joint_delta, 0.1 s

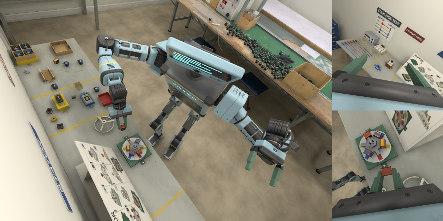R joints 134 50 -103 115 -86 56 3, 514 -139 92, 21 41 -89, 88 -47 0, 25. L joints 50 73 41 133 65 -93 -132, 426 477 388, 93 17 -32, 25 -94 22, 110. Torso joints 334. Base. Camera 878 191 968, -57 -20 -79, -59 77 23

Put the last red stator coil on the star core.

R471448514458524494412475 L500500500501500500500500 B500500500
